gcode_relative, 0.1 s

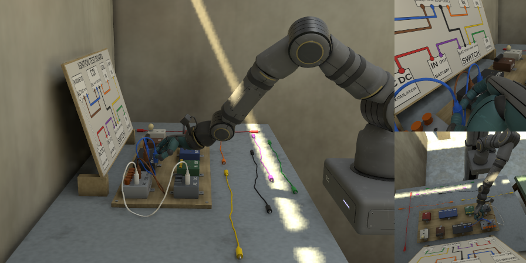R 628 -132 84, 74 27 -61, 34 -94 -1, 1, tips 15 31 90, 15 52 91, 5 37 53. Base. Camera 500 1036 470, 1 -97 -26, -100 -1 1

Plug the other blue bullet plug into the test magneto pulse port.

G91 G1 X4.9 Y2.9 Z0.0 A0.3 B-0.1 C0.0 S0.5
